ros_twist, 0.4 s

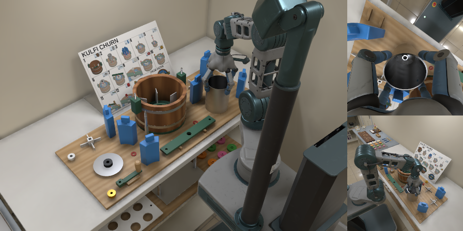R 455 -179 139, 0 0 -100, 12 99 0, 96, tips 0 -57 157, 57 0 157, 0 58 157, -58 0 157. Base. Camera -372 686 1039, 59 -44 -68, -60 -80 0

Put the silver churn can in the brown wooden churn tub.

twist: {linear: {x: 0.000, y: 0.000, z: 0.054}, angular: {x: 0.00, y: 0.00, z: 0.00}}
gripper: {position: 0.081}
thumb: {thumb_x: 0.000, thumb_y: 0.000, thumb_z: 0.000}
index: {index_x: 0.000, index_y: 0.000, index_z: 0.000}
middle: {middle_x: 0.000, middle_y: 0.000, middle_z: 0.000}
ring: {ring_x: 0.000, ring_y: 0.000, ring_z: 0.000}
cmd_vel: {linear: {x: 0.000, y: 0.000}, angular: {z: 0.000}}
